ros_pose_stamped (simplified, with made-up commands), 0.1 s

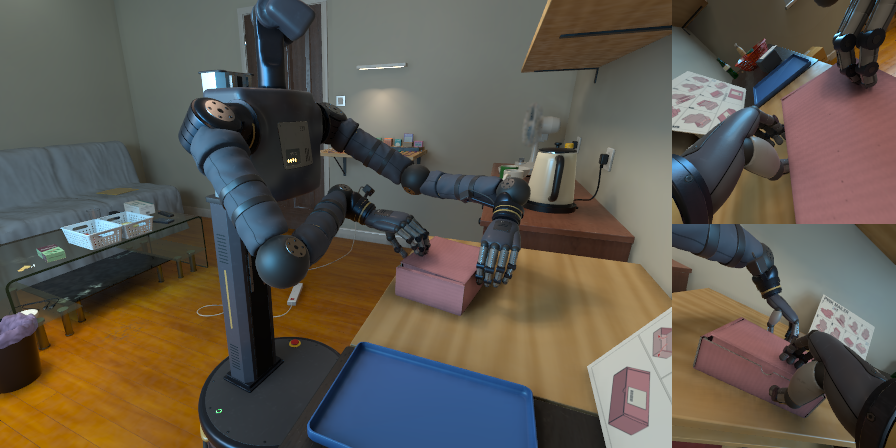R 435 41 831, 48 16 -86, 88 -9 47, 44, tips 15 18 124, 20 76 125, 4 78 125, -12 76 121, -28 79 109. L 601 38 800, -5 -21 -98, -2 98 -21, 28, tips 16 -25 125, 21 -68 125, 4 -68 125, -12 -69 121, -28 -71 109. Base. Camera 683 -730 1154, -50 81 -31, 85 52 -1
right_pose: {position: {x: 0.4351, y: 0.0414, z: 0.8305}, orientation: {x: 0.698, y: 0.666, z: 0.239, w: 0.112}}
right_gripper: {position: 0.0443}
right_thumb: {thumb_x: 0.0150, thumb_y: 0.0175, thumb_z: 0.1243}
right_index: {index_x: 0.0204, index_y: 0.0759, index_z: 0.1255}
right_middle: {middle_x: 0.0039, middle_y: 0.0777, middle_z: 0.1252}
right_ring: {ring_x: -0.0124, ring_y: 0.0763, ring_z: 0.1215}
right_little: {little_x: -0.0277, little_y: 0.0791, little_z: 0.1087}
left_pose: {position: {x: 0.6010, y: 0.0380, z: 0.7997}, orientation: {x: 0.009, y: -0.994, z: 0.104, w: 0.028}}
left_gripper: {position: 0.0282}
left_thumb: {thumb_x: 0.0163, thumb_y: -0.0250, thumb_z: 0.1247}
left_index: {index_x: 0.0211, index_y: -0.0683, index_z: 0.1254}
left_middle: {middle_x: 0.0043, middle_y: -0.0680, middle_z: 0.1252}
left_ring: {ring_x: -0.0121, ring_y: -0.0693, ring_z: 0.1211}
left_little: {little_x: -0.0277, little_y: -0.0713, little_z: 0.1093}
base: {forward: 0.0000, left: 0.0000, turn_left: 0.000}

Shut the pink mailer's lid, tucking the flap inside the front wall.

right_pose: {position: {x: 0.4332, y: 0.0420, z: 0.8208}, orientation: {x: 0.708, y: 0.669, z: 0.212, w: 0.080}}
right_gripper: {position: 0.0421}
right_thumb: {thumb_x: 0.0153, thumb_y: 0.0178, thumb_z: 0.1242}
right_index: {index_x: 0.0214, index_y: 0.0759, index_z: 0.1255}
right_middle: {middle_x: 0.0039, middle_y: 0.0736, middle_z: 0.1250}
right_ring: {ring_x: -0.0124, ring_y: 0.0766, ring_z: 0.1214}
right_little: {little_x: -0.0278, little_y: 0.0791, little_z: 0.1087}
left_pose: {position: {x: 0.6011, y: 0.0380, z: 0.7997}, orientation: {x: 0.010, y: -0.994, z: 0.104, w: 0.027}}
left_gripper: {position: 0.0277}
left_thumb: {thumb_x: 0.0170, thumb_y: -0.0255, thumb_z: 0.1247}
left_index: {index_x: 0.0209, index_y: -0.0688, index_z: 0.1259}
left_middle: {middle_x: 0.0041, middle_y: -0.0688, middle_z: 0.1253}
left_little: {little_x: -0.0283, little_y: -0.0715, little_z: 0.1092}
